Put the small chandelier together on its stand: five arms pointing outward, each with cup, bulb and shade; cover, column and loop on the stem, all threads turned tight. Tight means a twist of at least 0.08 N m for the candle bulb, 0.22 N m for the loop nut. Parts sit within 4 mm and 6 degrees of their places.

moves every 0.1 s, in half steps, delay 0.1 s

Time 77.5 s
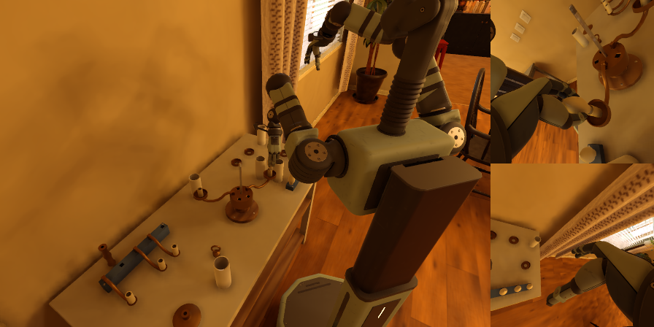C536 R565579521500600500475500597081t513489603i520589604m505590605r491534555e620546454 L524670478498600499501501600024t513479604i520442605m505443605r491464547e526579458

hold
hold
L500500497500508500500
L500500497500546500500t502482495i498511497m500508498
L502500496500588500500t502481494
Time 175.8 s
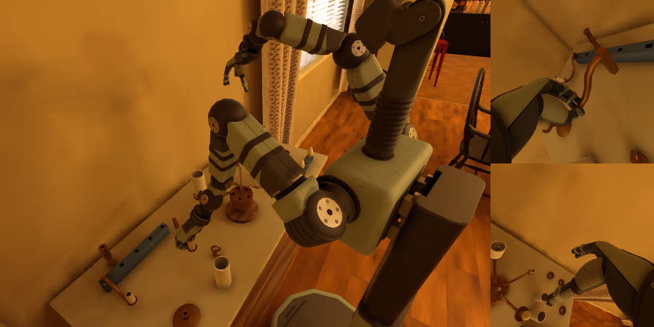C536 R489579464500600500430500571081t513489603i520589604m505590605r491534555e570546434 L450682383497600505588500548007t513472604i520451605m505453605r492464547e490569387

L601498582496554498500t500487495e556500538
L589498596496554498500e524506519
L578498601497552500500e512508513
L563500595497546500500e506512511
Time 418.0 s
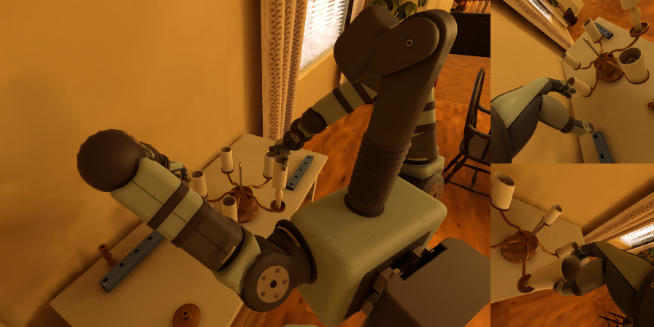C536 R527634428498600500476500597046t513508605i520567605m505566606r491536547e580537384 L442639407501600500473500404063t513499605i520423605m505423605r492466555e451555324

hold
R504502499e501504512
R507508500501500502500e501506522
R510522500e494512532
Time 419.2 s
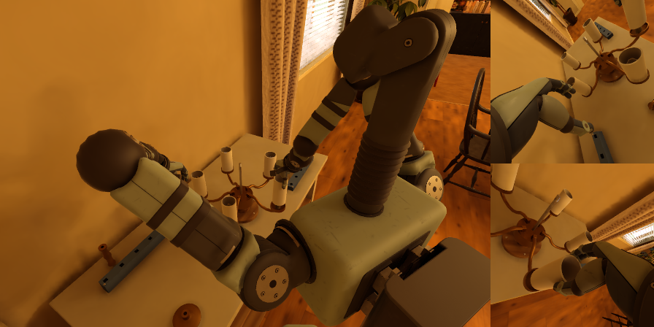C536 R528656428498600501476499597046t513508605i520567605m505566606r491536547e565547396 L442639407501600500473500404063t513499605i520423605m505423605r492466555e451555324

R503506500
hold
hold
hold
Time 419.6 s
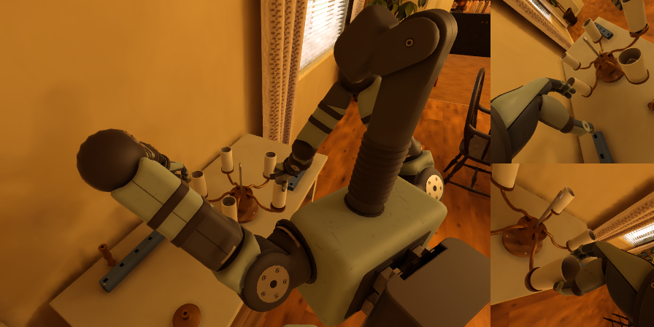C536 R528658428498600501476498597046t513508605i520567605m505566606r491536547e563549397 L442639407501600500473500404063t513499605i520423605m505423605r492466555e451555324

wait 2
R503500498
R503504498
R502506499
R500508500
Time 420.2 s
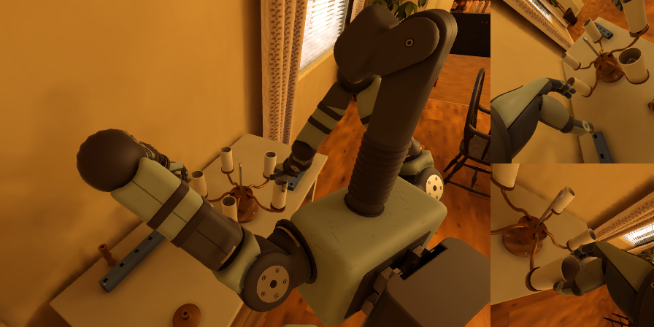C536 R528659428498600501476499597046t513508605i520567605m505566606r491536547e563549397 L442639407501600500473500404063t513499605i520423605m505423605r492466555e451555324

R502510499
R503510498
R502510499
R502510499
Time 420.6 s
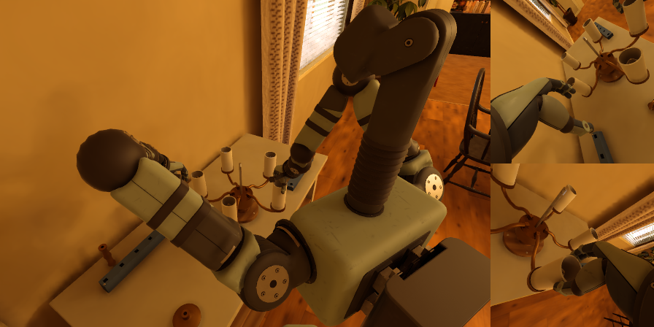C536 R527661428498600501476498597046t513508605i520567605m505566606r491536547e561551398 L442639407501600500473500404063t513499605i520423605m505423605r492466555e451555324

R500508500
R500508500
R500508500
R502508499
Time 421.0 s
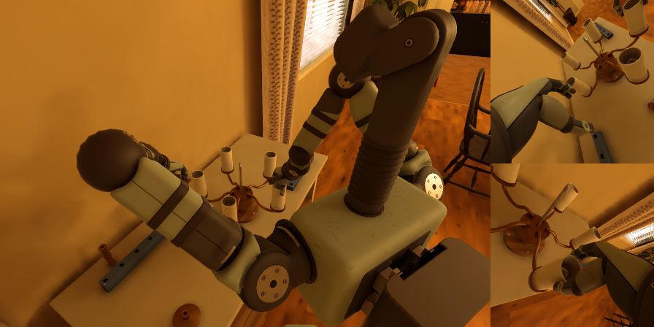C536 R527664428498600501476498597046t513508605i520567605m505566606r491536547e559553399 L442639407501600500473500404063t513499605i520423605m505423605r492466555e451555324

R504498499
hold
hold
hold
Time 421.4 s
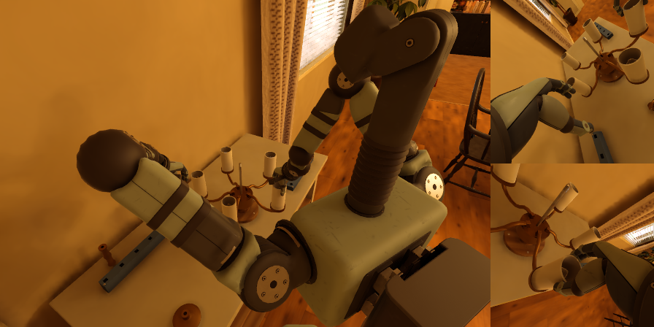C536 R527664428498600501476498597046t512508605i520566605m505566606r491536547e559553399 L442639407501600500473500404063t513499605i520423605m505423605r492466555e451555324

hold
hold
R502498499t501513499i499494499m500494499 L504506489499504498500t500499500i500502500m500501500
Rt500505500i500498500m500498500 L505518476499510496500t500496500i500505500m500505500
R502496499t500499500i500501500m500501500 L504532459497518490500t500492500i500508500m500508500
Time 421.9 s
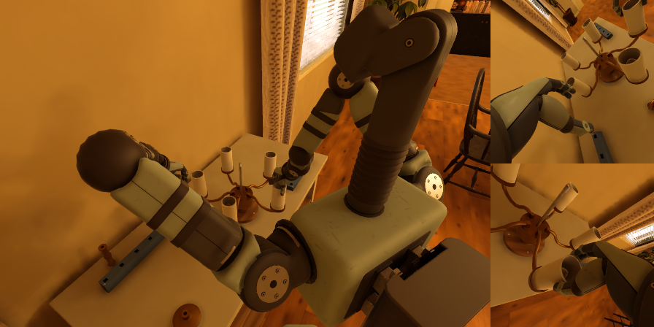C536 R527664428498600501476498597046t512508605i520567605m505566606r491536547e559553399 L442639406501600500472500404063t513499605i520423605m505423605r492466555e451555324

R502494499 L507546442495524486500t500490500i500510500m500510500
R502486499t500499500i500501500m500501500 L507562425492532483500t500489500i500505500m500505500
R503476498i500501500m500501500 L510574413490538483500t500496500i500505500m500505500
R504462499t500498500i500503500m500503500 L511578407488540481500t500497500i500504500m500504500
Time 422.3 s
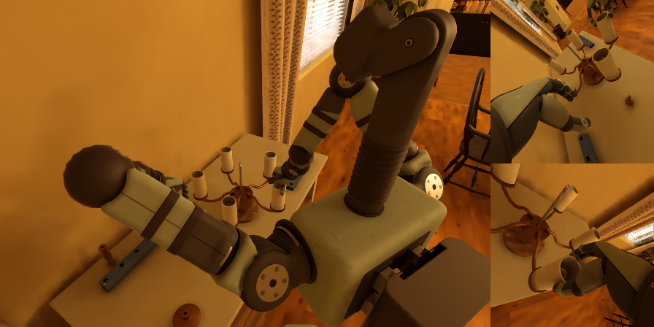C536 R527662429498600501476498597050t512506605i520568605m505568606r491536547e560552399 L443649395510599495455500410043t513489605i520433605m505433605r492466555e445561321

R507448502t500494500i500507500m500507500r500499502 L512578406486542481500t500499500i500501500m500502500
R516440511500504500500t500494500i500508500m500509499r500499504 L511580404484542482500t500494499i499503500m500503499r500500499
R527440522500508500500t500496500m500506499r501499505 L511580407484542485500t500498500i500501500m500501500r500500501
R544448539500514500500t501500500r501499505 L511580407484542485500t500496500i500503500m500503500r500500501
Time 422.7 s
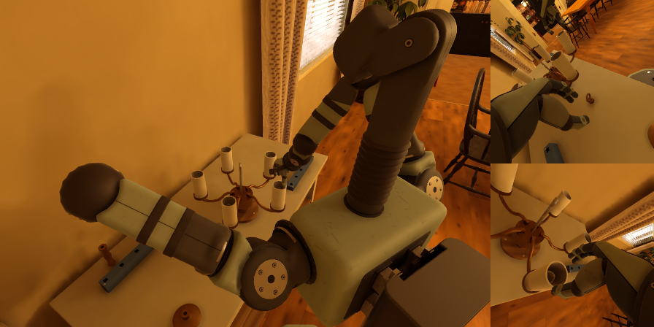C536 R528652429498600501477498597061t512501605i520575606m505574606r491535549e568545395 L445666374520596481431500428036t513485604i520436605m505436605r492466555e440570323

R559458556499518498500t500501500r500499504 L511580407482542486500t500501500i500499500m500500501
R573472571499524498500 L512580409480540487500i500499500m500499500
R581482579499528498500 L513578413480540490500m500499500
R588488584500530500500r500500501 L511568422482536493500
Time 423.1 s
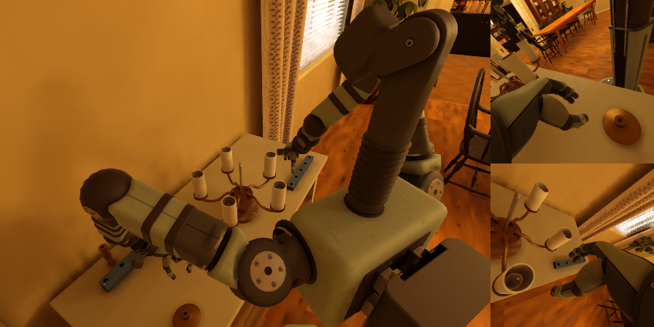C536 R539643441499600501490499599064t513501605i520577605m505577605r491533555e581541396 L447684354521590463412501452034t513484604i520437605m505437606r492466556e438581335

R588488584500528500500 L509554436485528496500
R587488583499528498500 L509534456489518498500
R583488578499528498500 L507520472494512499500
R573490568500524500500 L502510486497506500500
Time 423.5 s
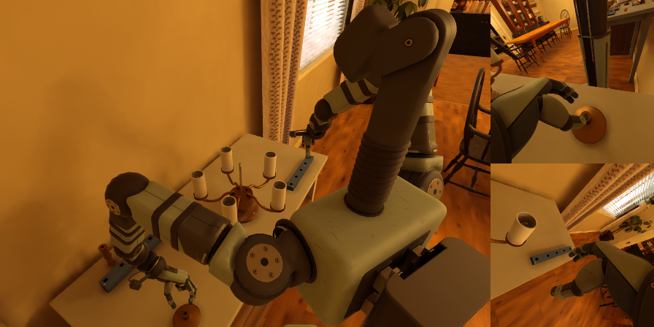C536 R557641459499600500511500599064t512501605i520577605m505577605r491533555e592543402 L448696340515585449404500472035t513484604i520437605m505437605r492466556e439592345

R559492556502520499500 L502506493
R542494539502514499500e512514519 L502502496500502500500
R527496522500508500500
R513496510500504500500
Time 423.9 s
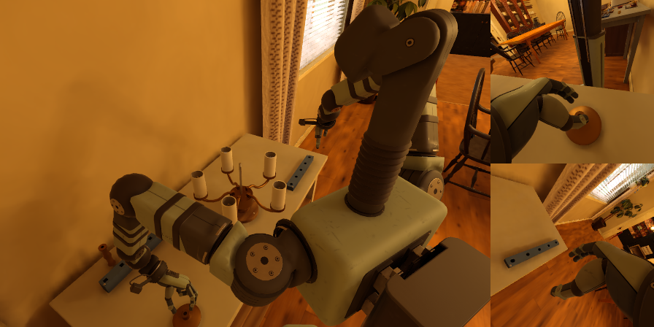C536 R569639471500600500526500597064t512501605i520577605m505577605r491533555e597546406 L448698338514584447403500475035t513484604i520437605m505437605r492466556e440594347

hold
R502498499 L502498499
hold
hold
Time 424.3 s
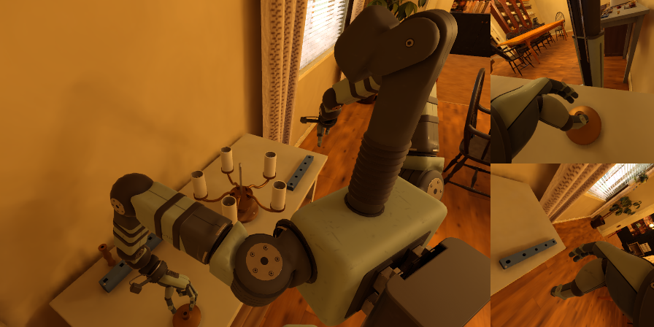C536 R571639473500600500527500596064t512501605i520577605m505577605r491533555e597546407 L448698338514584447403500475035t513484604i520437605m505437605r492466556e440593347

hold
hold
R500500497 L504498499
L506498501
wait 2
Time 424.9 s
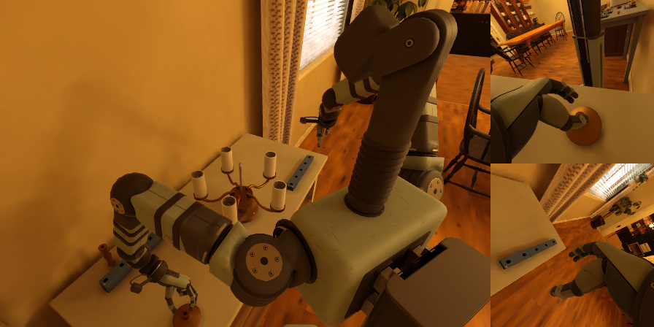C536 R571639473500600500527500596064t512501605i520577605m505577605r491533555e597546407 L449698338514584447403500475035t513484604i520437605m505437605r492466556e440593347

hold
L500510500
L501522502
L501538502
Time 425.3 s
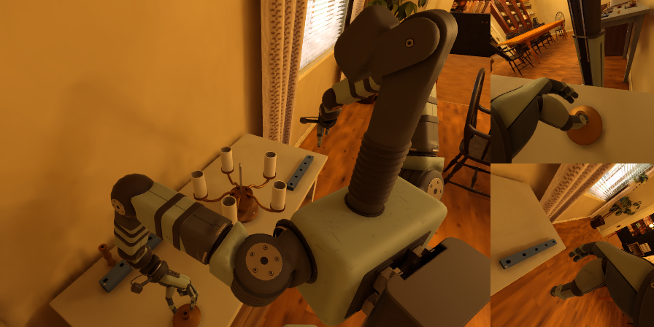C536 R571639473500600500527500596064t512501605i520577605m505577605r491533555e597546407 L449699339514584447403500475035t513484604i520437605m505437605r492466556e440594347

L501548502
L502540499
L502526499
L502512499
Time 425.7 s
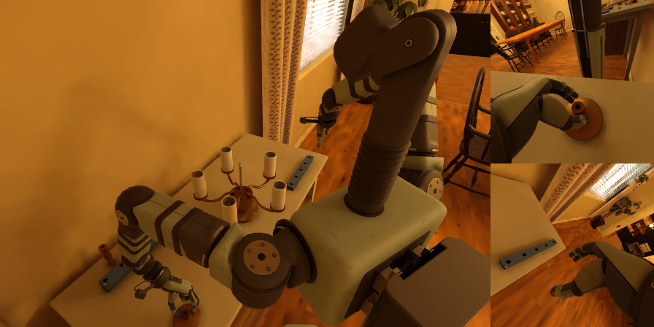C536 R571639473500600500527500596064t512501605i520577605m505577605r491533555e597546407 L449708339514584447403500475035t513484604i520437605m505437605r492466556e439603347

hold
hold
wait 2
Lt500497500i500504500m500504500
Lt500493500i500507500m500507500
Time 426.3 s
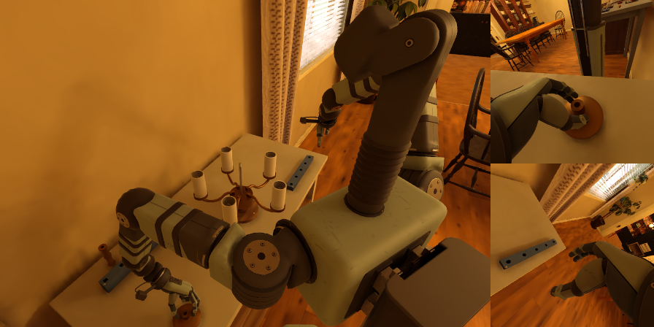C536 R571639473500600500527500596064t512501605i520577605m505577605r491533555e597546407 L449709339514584447403500475035t513484604i520437605m505437605r492466556e439604347

Lt500490500i500510500m500510500
Lt500489500i500511500m500508500
Lt500496500i500506500m500506500
Lt500499499i500501499m500502499
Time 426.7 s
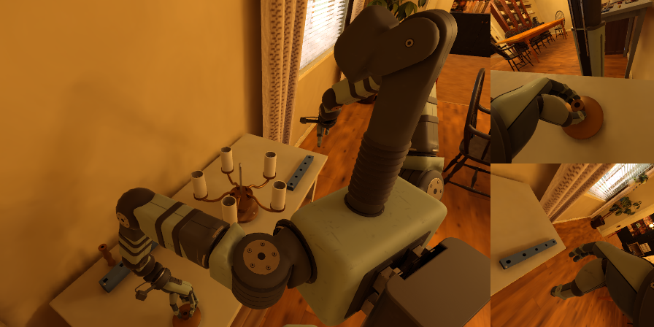C536 R571639473500600500527500596064t512501605i520577605m505577605r491533555e597546407 L449709339514584447403500475018t513477605i520447606m505446606r492466556e439604347

Lt501491497i499503498m500505497r500500498
Lt501484495i499506498m500507497
L503494500t501483495i499507498m500508497r500500497
L504484505498498501500t501483495i499508498m499509497
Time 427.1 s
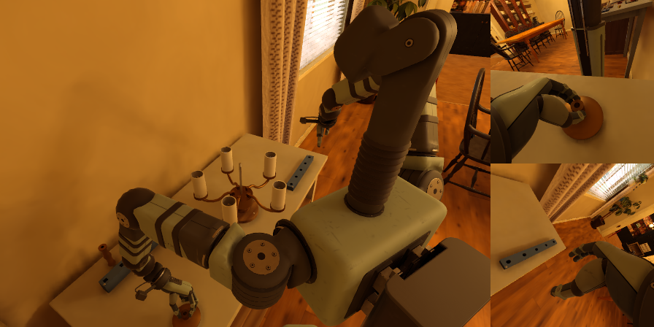C536 R571639473500600500527500596064t512501605i520577605m505577605r491533555e597546407 L449709339514584447403500475017t513476604i520447605m506446605r492466554e439604347

L506464511498496501500r500500498
L508444521500494500500r500500498
L514422532503490500500m500509496r500500498
L518404544503486500500e504416475
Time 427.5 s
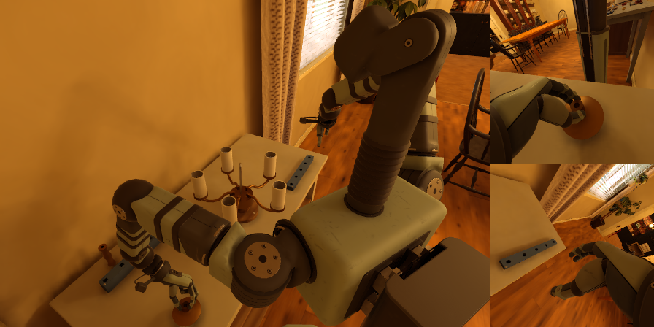C536 R571639473500600500527500596064t512501605i520577605m505577605r491533555e597546407 L450700343515584448404500472016t513476604i520448605m505447606r492466551e439598347

L521392552500484500500r500500498e508412467
L522386556500484500500
L520384557500484500500
L520384557501482502500r500499498
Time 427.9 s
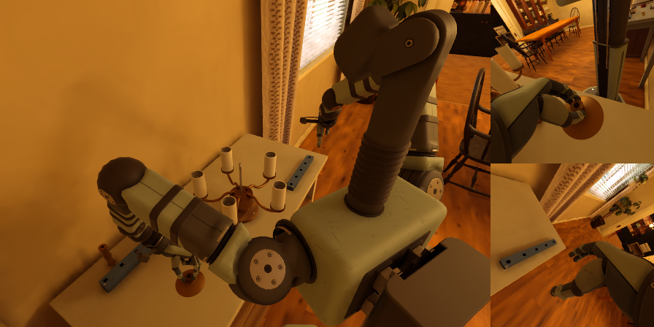C536 R571639473500600500527500596064t512501605i520577605m505577605r491533555e597546407 L454677354520585451408500461016t513476604i520448605m505447606r492466549e441579341

L523384558503482500500
L523386558502482499500
L521386559500484500500
L521388559500484500500r500499499
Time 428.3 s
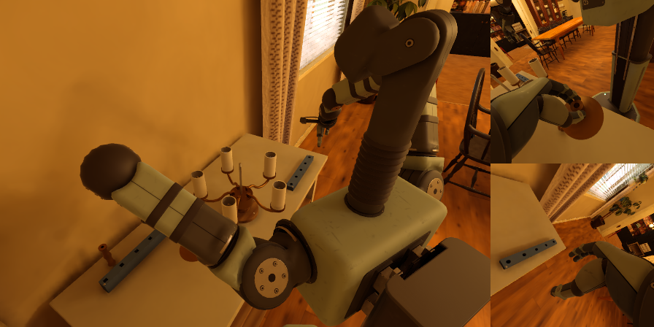C536 R571639473500600500527500596064t512501605i520577605m505577605r491533555e597546407 L458653366526585455414500450016t513476604i520448605m505447606r492465548e445565330

L525400566501482502500
L528418574503482500500
L533440588503482500500
L537462600500482500500
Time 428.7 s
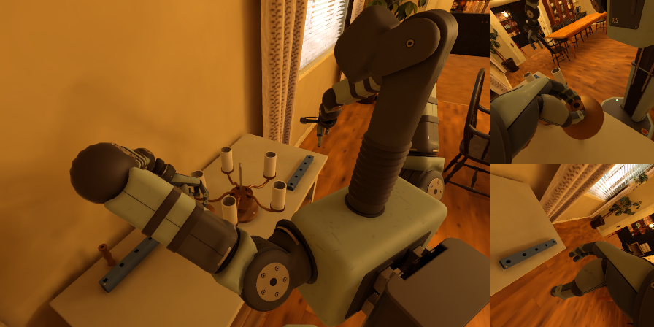C536 R571639473500600500527500596064t512501605i520577605m505577605r491533555e597546407 L464633381531586459420500440016t513476604i520448605m505447606r492464547e446561324

L541480609500482500500
L545492617503482500500
L546500618503482500500
L549502619501482502500
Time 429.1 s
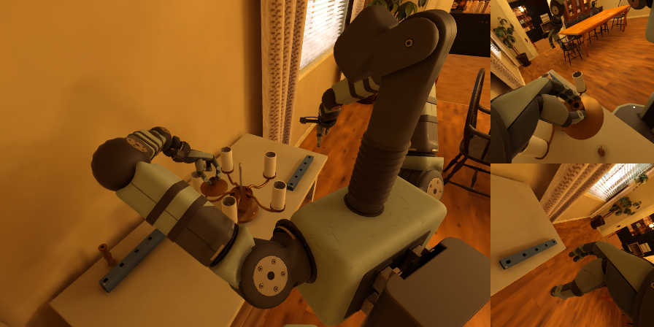C536 R571639473500600500527500596064t512501605i520577605m505577605r491533555e597546407 L472629405535586464429500430016t513476604i520448605m505447606r492464547e446566336

L549502619501482502500
L546500618504484502500
L543506615504484502500
L541514604501482502500
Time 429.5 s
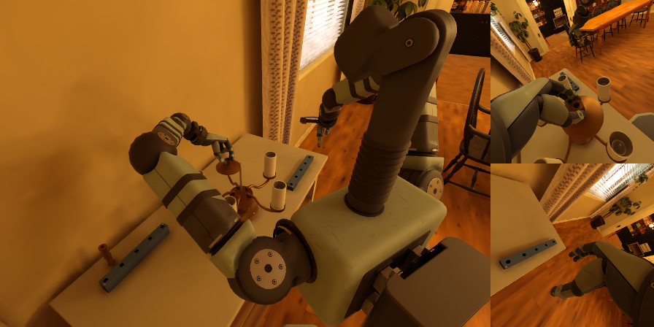C536 R571639473500600500527500596064t512501605i520577605m505577605r491533555e597546406 L482629431539587469438500422016t513476604i520448605m505447606r492464547e452573354

L535524586501484502500
L525530564502486503500
L516530538502490503500
L508524517503494500500
